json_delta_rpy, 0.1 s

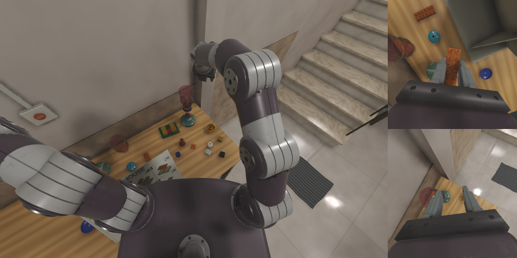R 617 -78 422, 52 -17 -84, -29 -96 1, 48. L 223 451 209, 3 -27 -96, -100 5 -4, 31. Base. Camera 11 0 911, 53 -2 -85, -3 -100 0

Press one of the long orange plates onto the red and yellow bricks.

{"left": {"position": {"x": 18.6, "y": -16.0, "z": -1.0}, "rotation": {"roll": -0.3, "pitch": -0.1, "yaw": 1.3}, "grip": 0.18}}
